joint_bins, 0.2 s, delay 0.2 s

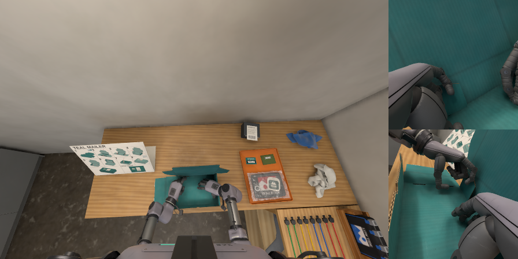R joints -27 -6 88 46 -61 -77, 142 -80 818, -23 24 -94, 55 83 8, 96, tips 15 -15 121, 26 105 125, 5 106 125, -16 106 122, -40 102 103. L joints -32 -2 75 131 -30 -128, 199 66 833, 38 -39 -84, -88 10 -46, 29, tips 16 -16 108, 24 -76 109, 5 -44 74, -11 -40 66, -27 -38 59. Torso joints 706. Base. Head 0 69. Camera 216 0 1793, 36 0 -93, 0 -100 0

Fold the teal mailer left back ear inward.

128 128 128 128 128 128 243 128 128 128 128 128 128 128 128 128 128 128 128 128 128 128 122 136 145 82 129 179 77 128 128 128 128 128 128 128 128 128 128 128 128 128 128 128 128 128 128 128 128 128
